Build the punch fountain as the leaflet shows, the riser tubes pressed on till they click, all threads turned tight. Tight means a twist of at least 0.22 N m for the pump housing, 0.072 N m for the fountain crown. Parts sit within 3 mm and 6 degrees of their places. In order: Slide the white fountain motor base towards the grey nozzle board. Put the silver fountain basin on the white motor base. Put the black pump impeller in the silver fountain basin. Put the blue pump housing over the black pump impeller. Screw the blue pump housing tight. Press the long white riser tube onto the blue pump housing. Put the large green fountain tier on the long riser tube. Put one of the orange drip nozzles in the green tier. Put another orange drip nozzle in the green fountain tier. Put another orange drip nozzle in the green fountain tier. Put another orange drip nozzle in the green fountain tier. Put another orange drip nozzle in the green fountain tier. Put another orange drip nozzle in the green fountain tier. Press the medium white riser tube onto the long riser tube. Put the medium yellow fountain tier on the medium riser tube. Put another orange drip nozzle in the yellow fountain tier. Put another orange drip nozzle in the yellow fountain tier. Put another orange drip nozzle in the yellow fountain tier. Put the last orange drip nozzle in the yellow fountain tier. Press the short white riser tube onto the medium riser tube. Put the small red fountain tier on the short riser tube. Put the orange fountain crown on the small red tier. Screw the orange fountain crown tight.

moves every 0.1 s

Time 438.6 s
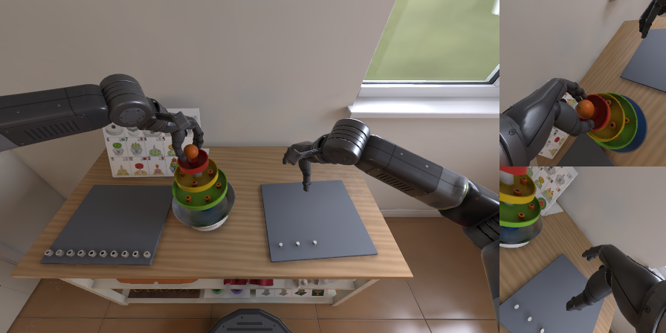C546 R538611352500600500466500594096t515489623i523605624m506605626r490540566l479539560e614578291 L461594358500600499467499406047t515484624i524422626m507422626r490460566l478461559e387540291 E500546

L501499500500450500500
L501498500501448501500
L501499499500450501500t500497500i499504500m500504500
L501499499500459501500t500491500i499509500m500510500
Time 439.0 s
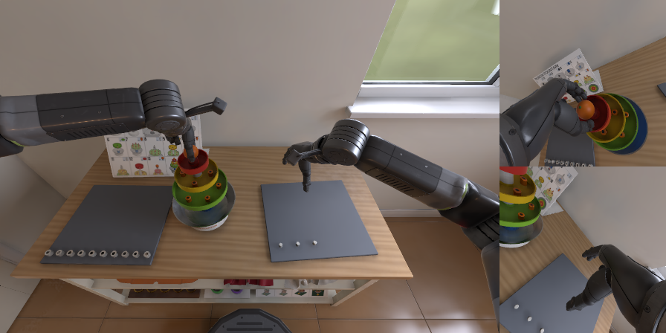C546 R538611352500600500466500594096t515489623i523605624m506605626r490540566l479539560e614578291 L461594359501600500537500407046t515484624i524423626m507423626r490460566l478461559e398539301 E500546

L500499499500470501500t500498500i500501500m500502500
L500499498499484501500t500493499i500503499m499503499r500499499l501500499
L500499498499494500500t501489498i500504499m499505498r500500497l501500497
L499499498500499500500t501486497i499507499m499507498
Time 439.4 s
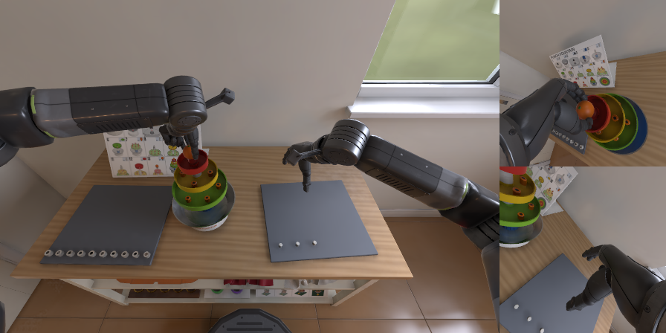C546 R538611352500600500466500594096t515489623i523605624m506605626r490540566l479539560e614578291 L461593358501600500561500421036t515478624i524427625m506426626r490460564l479461558e405539305 E500546

Lm500507498r500500497
Lt501487498i499507499m500508498r500500497l501500498
Li499508499l501499498
Lr500500497l500500498
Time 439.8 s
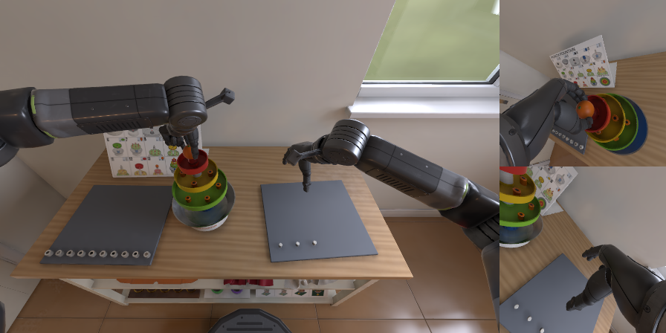C546 R538611352500600500466500594096t515489623i523605624m506605626r490540566l479539560e614578291 L461593359500600500561500421035t515477624i524428625m506427625r490460561l479460555e405539305 E500546

L500500499500504500500t500487497l500500498
L500500499499514500500r500499497l500500498
L499500499499526501500
L499500499500539500500l500499498e472503480
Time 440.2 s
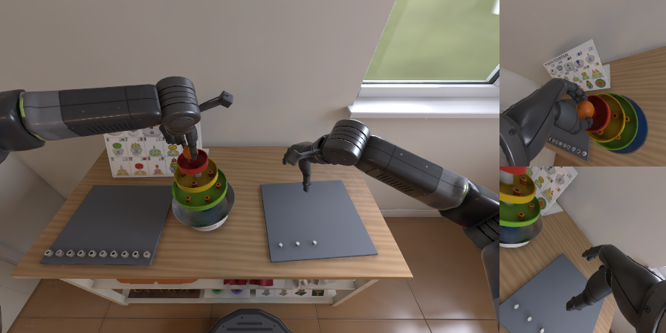C546 R538611352500600500466500594096t515489623i523605624m506605626r490540566l479539560e614578291 L461593359500600499545500411035t515478624i523428626m506427625r490460558l479460553e401539302 E500546

L499500498500548500500
L498500498500551500500t501486497r500499499
L498501498500551499500e474508476
L499500499500547499500r499499499l500499499
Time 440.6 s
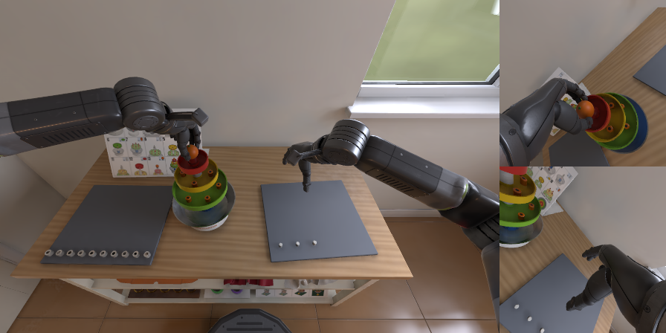C546 R538611352500600500466500594096t515489623i523605624m506605626r490540566l479539560e614579291 L461594359499600499476499403035t515478624i524429626m506427625r490459557l478459552e389542293 E500546

L499500499500545499500
L499500500500544499500
L499500500500542499500t500486497r500498499
L499500500500542500500
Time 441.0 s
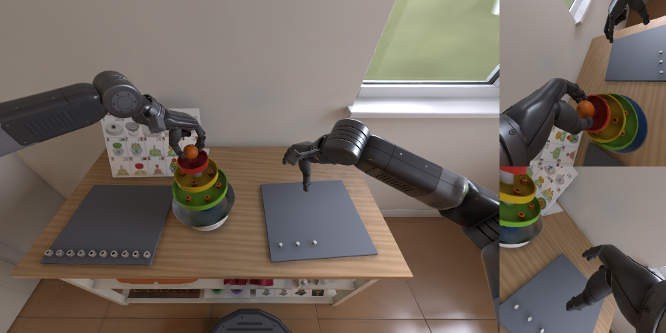C546 R538611352500600500466500594096t515489623i523605624m506605626r490540566l479539560e614578291 L461594359499600500423499436035t515478624i524429626m506428625r490458556l478458551e386546290 E500546

L499500499500545500500
L500500500500548499500
L500500500500550499500
L500500500500552500500
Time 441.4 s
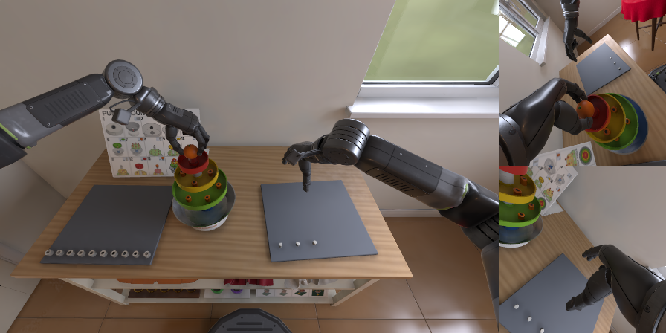C546 R538611352500600500466500594096t515489623i523605624m506605626r490540566l479539560e614578291 L461594359500600501400500498035t515478624i524428626m506428625r490457556l478458551e394552298 E500546

L500500500500552500500e541502530
L500500500499553500500
L500500500500553501500
L501500500500549501500t500491498i500505499m500505499
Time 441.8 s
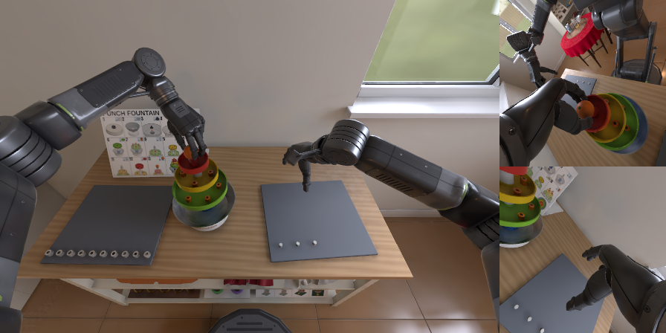C546 R538611352500600500466500594096t515489623i523605624m506605626r490540566l479539560e614579291 L461594359501600501426500567035t515477624i524428626m506427626r490457556l478458551e411552310 E500546

L501500499500540501500t500498500i500501500m500501500e539492516
L501500499499528501500t500501500i500499500m500499500
L500500499499515501500t499501500i499499500m500498500
L500500499500502500500t499502500i500498500m500498500
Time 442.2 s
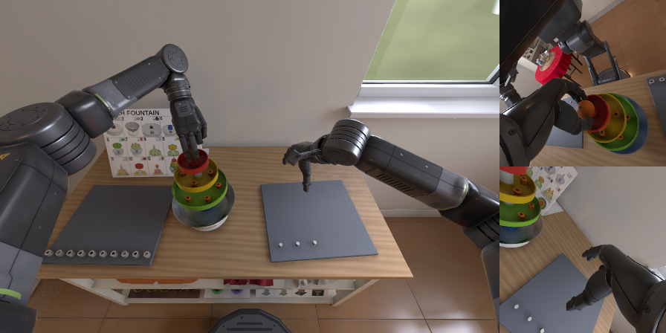C546 R538611352500600500466500594096t515489623i523605624m506605626r490540566l479539560e614578291 L461594359501600500461500592038t516479624i524427626m506426626r490457556l478458551e423550314 E500546

L500499499500488500500t499502500i500498500m500497500
L499499498500475500500t499505500i500495500m500496500r500501502l500501501e479501494
L499499498500462501500t500504500i500496500m500497500r500504504l501502505
L498499498500452500500i500498500r500501505l500501504
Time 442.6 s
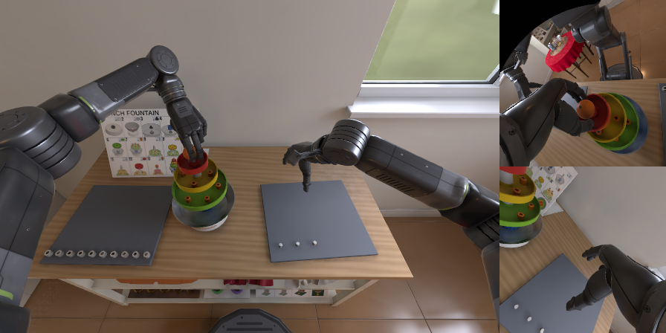C546 R538611352500600500466500594096t515489623i523605624m506605626r490540566l479539560e614578290 L461594359499600500433499574046t515483624i524422626m506422626r490458557l478460552e415551311 E500546

L499498498500448500500r500501503l501502504e452503474
L499498498501448500500r500499504l501501504
L500498498501447499500r500500504l501501504e456496468
L500499498500447499500
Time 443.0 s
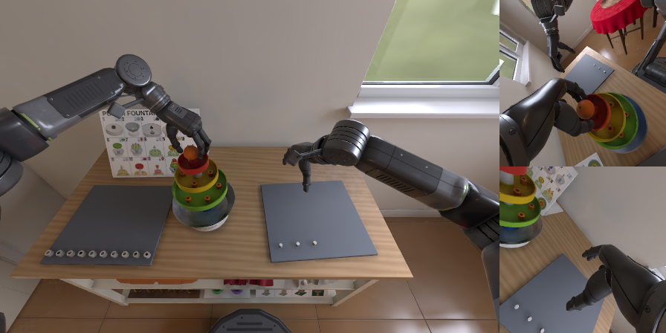C546 R538611352500600500466500594096t515489623i523605624m506605626r490540566l479539560e614579291 L461595359499600501400498509048t515484624i524422626m506422626r490459563l479461558e396551300 E500546

L501498498500449499500r500500502
L501498499501452499500l500500501e479486478
L501499499501455499500r500501501
L501499498500458500500r500501501
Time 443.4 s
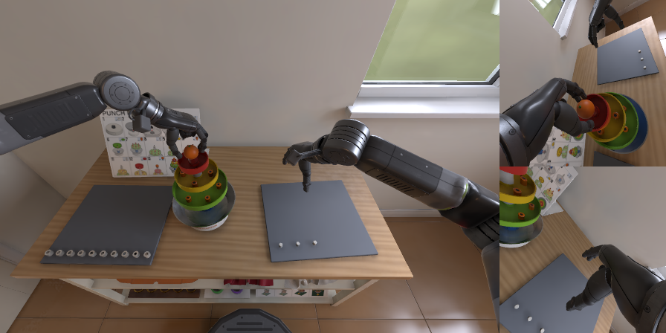C546 R538611352500600500466500594096t515489623i523605624m506605626r490540566l479539560e614578291 L461594359499600500418499442048t515484624i524422626m506422626r490459565l479461559e386546291 E500546

L502499498500459500500
L501498499500459500500e501502502
Re500500500 L501499499500457500500e507511510
L501499500500453500500
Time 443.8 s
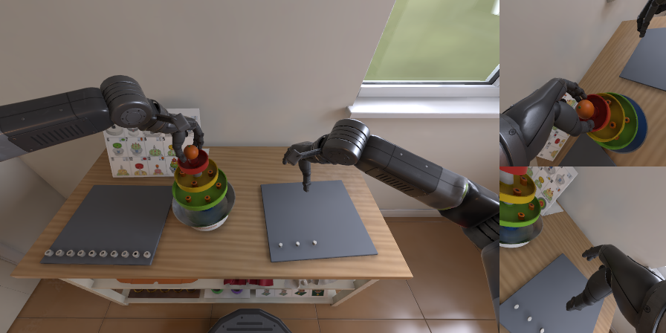C546 R538611352500600500466500594096t515489623i523605624m506605626r490540566l479539560e614578291 L461594358499600499465499406048t515484624i524422626m506422626r490460566l479461560e387545291 E500546

L501499500501450500500
L501498500501448501500
L501499499500449501500t500497500i500504500m500504500e535491528
L501499499500457501500t500491500i500509500m500509500e532489523
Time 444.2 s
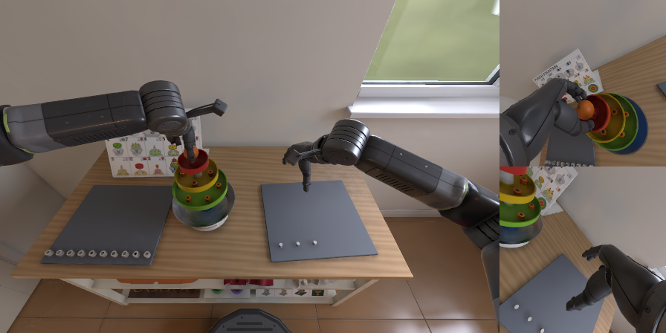C546 R538611352500600500466500594096t515489623i523605624m506605626r490540566l479539560e614579291 L461594359500600500536500407046t515484624i524423626m506422626r490460566l479461560e398544301 E500546

L500499499499469501500t500498500i500502500m500503500
L499499499499483501500t500494499i500503499m500503499r500500499l500499499
L499499498499495500500t501489498i499504499m500505498r500500497l501500498
L499499498500509500500t501487498i499506499m500506498l501500497
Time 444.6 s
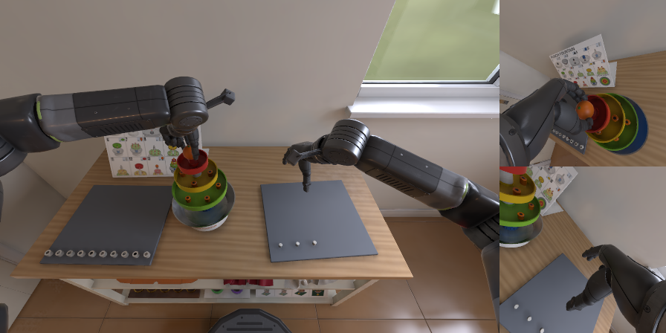C546 R538611352500600500466500594096t515489623i523605624m506605626r490540566l479539560e614578291 L461594359500600500561500421037t515479624i524428625m506427625r490460565l479461559e404542305 E500546

L499499498500522500500m500506498r500500497l501499497
L499499499500536500500t500488498i499507499m500507498r500500497l501500497e473500481
L499500499500546500500i499508499m500508498r500500497l500500498
L499500498500552500500t500486497r500500497l500500498
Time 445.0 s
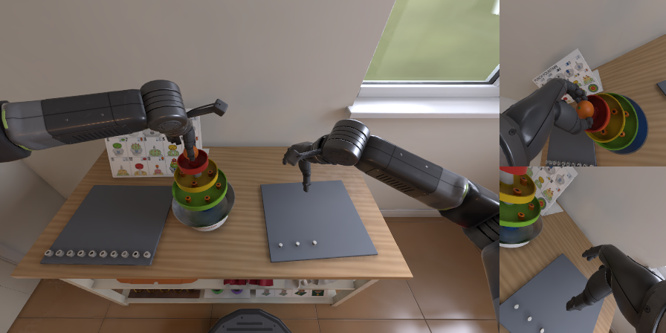C546 R538611352500600500466500594096t515489623i523605624m506605626r490540566l479539560e614579291 L461594359499600499518499402035t515478624i523429625m506427625r490460561l479461555e395543299 E500546

L499500498500552500500r500499497l500500498
L499500499500549499500l500499498e480506480
L499499499500545499500
L499499499500543499500r500499498l500499498
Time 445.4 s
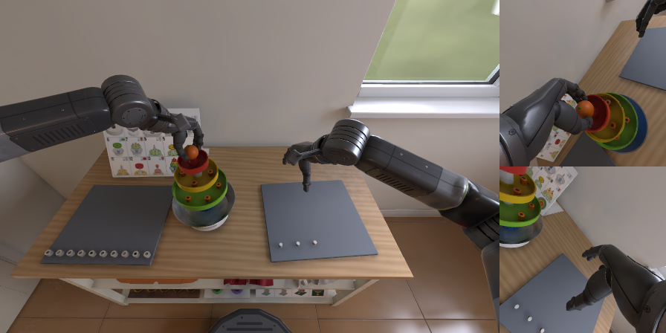C546 R538611352500600500466500594096t515489623i523605624m506605626r490540566l479539560e614578291 L461594358499600499450499413035t515478624i523429626m506427625r490459558l479460553e386545291 E500546

L499500500500543499500
L499499500500545499500
L499499500500547499500r499499499l500499499e512520513
L499500500500549499500
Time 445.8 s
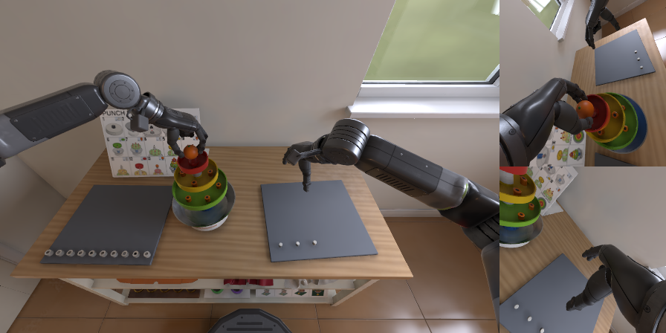C546 R538611352500600500466500594096t515489623i523605624m506605626r490540566l479539560e614578291 L461594359499600500408499461035t516478624i524428626m506427625r490458556l478459551e388551293 E500546

L500500500500551499500
L500500500500553500500
L500500500500553500500e542498532
L501499500500552500500
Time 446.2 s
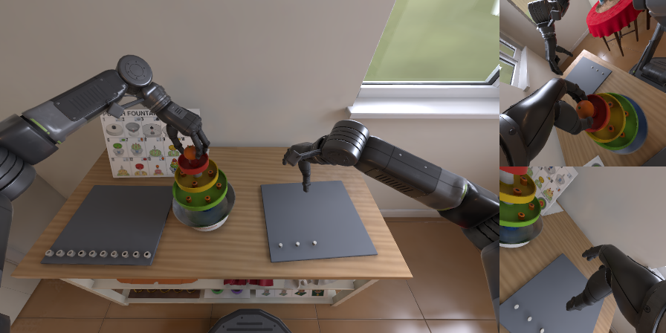C546 R538612352500600500466500594096t515489623i523605624m506605626r490540566l479539560e614579291 L461595359500600501406499534035t516478624i524428626m506427625r490458556l478458551e402555304 E500546

L501499500500552500500e548492526
L501499500500550500500t499491498i500505499m500505499r500499500
L501499499499542501500t500497500i500502500m500502500r500499500e543490518
L501499499499530501500t500501500i500499500m500499500r500501500e530487510
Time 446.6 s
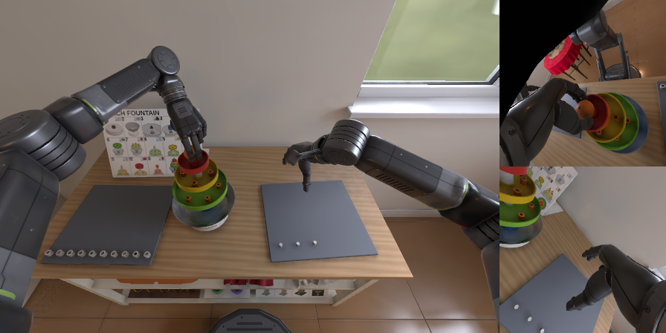C546 R538611352500600500466500594096t515489623i523605624m506605626r490540566l479539560e614578291 L461595359501600501449500586036t516478624i524428626m506427626r490457556l478458551e420551313 E500546

L500499499500516501500t500501500m500499500r500501500
Lt499502500i499498500m500498500
L500499499500501500500t499502500i499498500m500497500
Lt499505500i500494500m500495500r500500502l500501501
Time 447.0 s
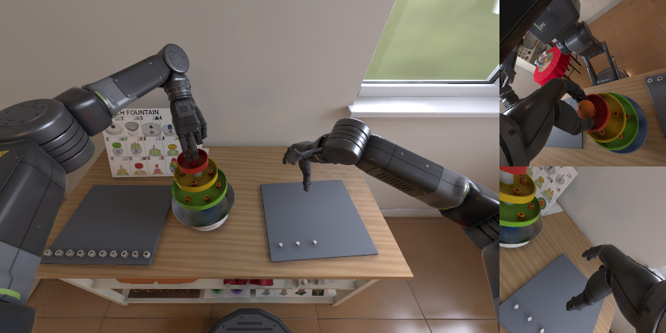C546 R538611352500600500466500594096t515489623i523605624m506605626r490540566l479539560e614578291 L461594359500600501461499592040t516480625i523425626m506425626r490458556l478458551e423548314 E500546

Li500496500m500497500l500501503
L500499498r500501506l501502504
Lt500501500r500501504l500500504
Li500501500l501500502
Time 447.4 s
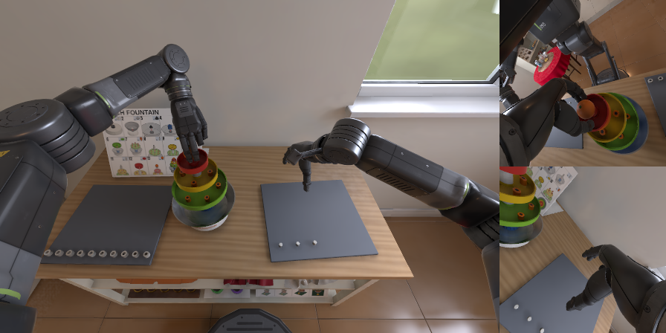C546 R538611352500600500466500594096t515489623i523605624m506605626r490540566l479539560e614578291 L461594359500600501461500592048t515484624i523422626m506422626r490459561l478460555e423549314 E500546

L499499498500496500500r500500502l500500502
L499499498500486500500r500500502
L498499498499474500500r500500502l500500502
L498499498500460500500r500500502
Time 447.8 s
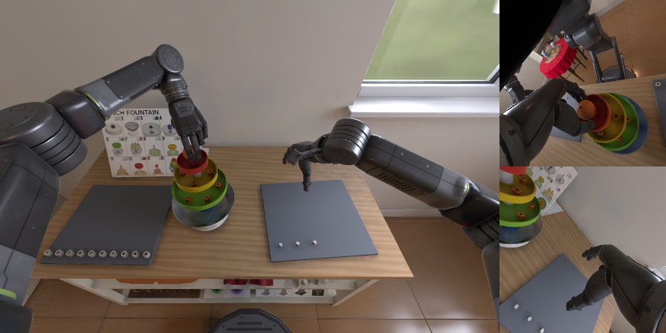C546 R538611352500600500466500594096t515489623i523605624m506605626r490540566l479539560e614578291 L461594358500600500444500583048t515485624i523422626m506422626r490459563l478460557e418550313 E500546

L499499498500451500500r500500502l501500502e455503480
L499498498500449500500r500500502
L499498498500448499500
L500498498501447499500l500501501e458496470
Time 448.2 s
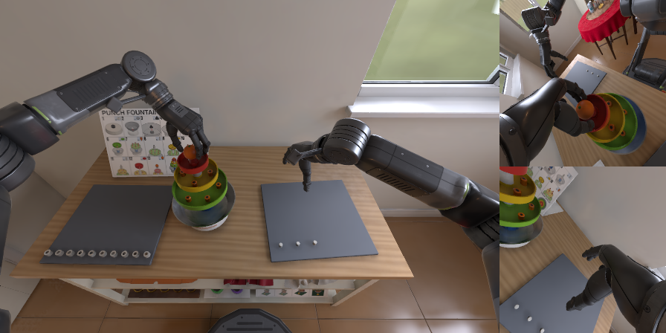C546 R538611352500600500466500594096t515489623i523605624m506605626r490540566l479539560e614578291 L461594358499600499403499525048t515485624i524422626m506422626r490459565l479460559e400551302 E500546

L501498498501449499500
L501498498501450499500
L501499499501452499500e479487478
L501499499501456500500
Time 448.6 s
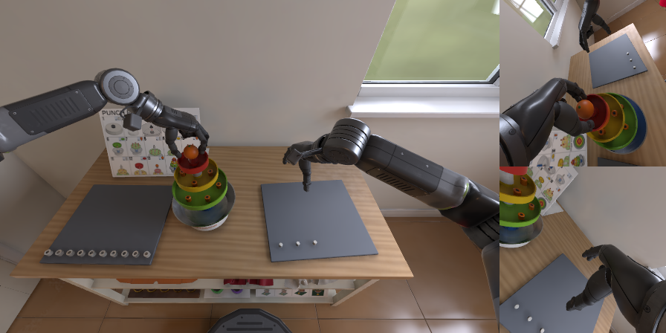C546 R538611352500600500466500594096t515489623i523605624m506605626r490540566l479539560e614578291 L461594358500600500411499455048t515485624i524422626m506422626r490459566l478461559e387547292 E500546

L501499499500459500500
L501500498500459500500
L501498499500459500500e501501502
L501498499501458500500e507507509
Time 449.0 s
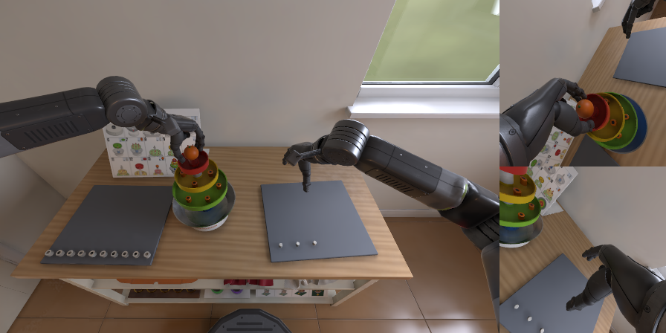C546 R538612352500600500466500594096t515489623i523605624m506605626r490540566l479539560e614579291 L461595358499600499451499413048t515485624i524422626m506422626r490459566l478461559e386544290 E500546

L501499499500453500500
L501499500500449500500
L501498500500448500500
L501499499500449501500t500497500i500504500m500504500
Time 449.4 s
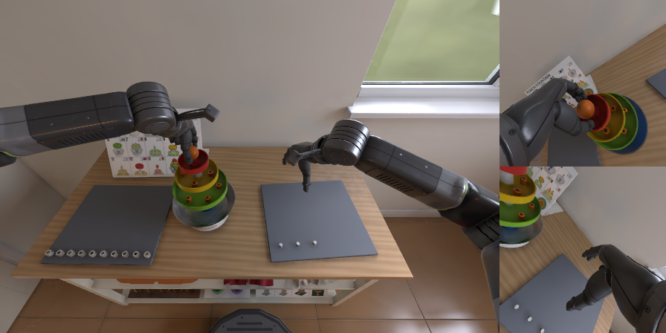C546 R538611352500600500466500594096t515489623i523605624m506605626r490540566l479539560e614579291 L461595358501600500519500402048t515485624i524422626m506422626r490459566l478461559e394544298 E500546

L501499499500458501500t500491500i500507500m500509500e533494524
L500499499500469501500t500489500m500511500
L499499499499482501500t500495500i500507500m500503500
L500499498499495501500t500498499i500504499m500503498
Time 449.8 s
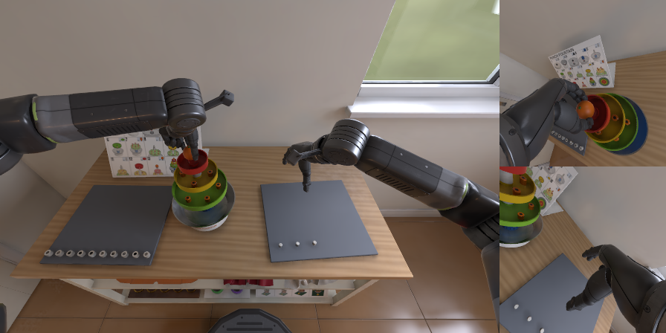C546 R538611352500600500466500594096t515489623i523605624m506605626r490540566l479539560e614578291 L461594358500600500561500421037t515479625i524428626m507427627r490459566l478461559e404542305 E500546

L499500498500510500500t500492498i499506498m500505497r500500499l501500499
L499500498500523500500t501487497i499507498m499508497r500500497l501500497
L499499497500537500500t501486497
L499499497500548500500i499508498r500500497l501500497e465504473
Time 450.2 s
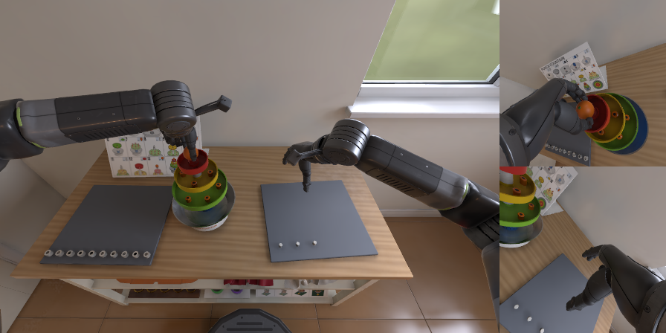C546 R538611352500600500466500594096t515489623i523605624m506605626r490540566l479539560e614578291 L461594358500600500536500407035t516478624i524429626m506428625r490459563l479461557e398543301 E500546

L499499498500553500500m500508498r500500497l501499497
L499499498500553500500t500487497
L499499498500549499500r500500497l500500498e481501480
L499499499500546499500l500500498
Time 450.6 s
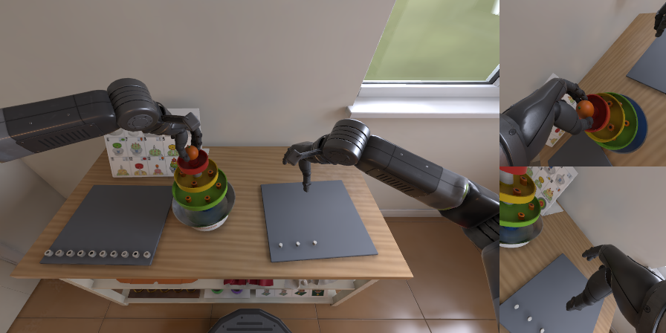C546 R538611352500600500466500594096t515489623i523605624m506605626r490540566l479539560e614578291 L461594358499600499464499407035t516478624i524428625m506427625r490460560l479460554e387544291 E500546

L499499499501544499500r500499497l500500498
L499499499501543499500
L499499499500543499500
L499499499500546499500r499499498l500499499e513523515
